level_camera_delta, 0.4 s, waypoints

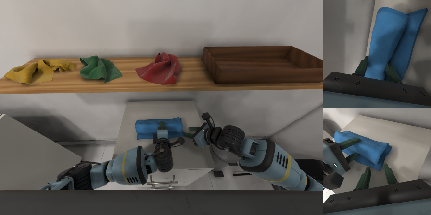R 137 502 274, -50 70 51, 72 1 69, 37. L 3 532 317, -2 41 91, 1 91 -41, 45. Base. Head 0 49. Camera 1324, 0 75 66, 100 0 0

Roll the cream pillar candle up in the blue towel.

R500500500 L500501500500500500512 B500500500 E500499
